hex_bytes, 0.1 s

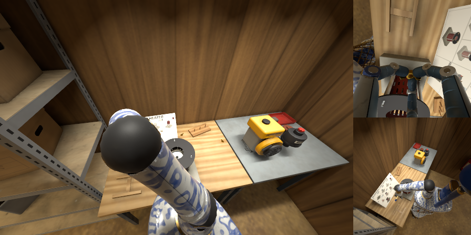R -188 610 367, -1 100 1, 19 -1 98, 11, tips 0 -16 132, 10 5 132, -12 7 133. Base. Camera 842, 0 67 75, 100 0 0

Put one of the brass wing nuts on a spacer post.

6E47E37A87FE7FE7EBFFF800800800800800800800800800800800800
